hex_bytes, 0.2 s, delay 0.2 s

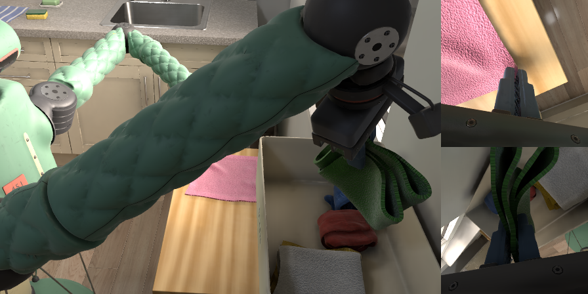R 178 311 452, 28 90 33, -59 44 -68, 10. L -60 900 1319, 0 100 0, -69 0 72, 3. Camera 933, 1 56 83, 100 -3 0

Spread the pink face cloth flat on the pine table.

7D882A8A37F27D97D0F3280E82883F800800800F30
